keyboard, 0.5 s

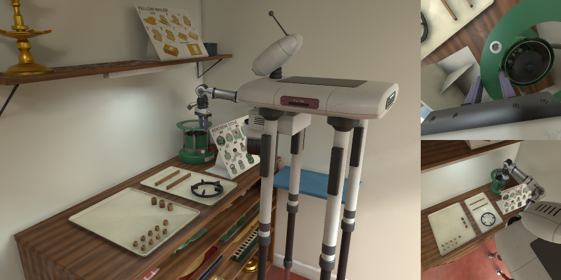R -50 519 1825, 1 100 0, -62 1 79, 34. Base. Camera 1613, -1 31 95, 100 2 0

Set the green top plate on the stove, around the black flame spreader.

> d3 f17 w7 e2 x10
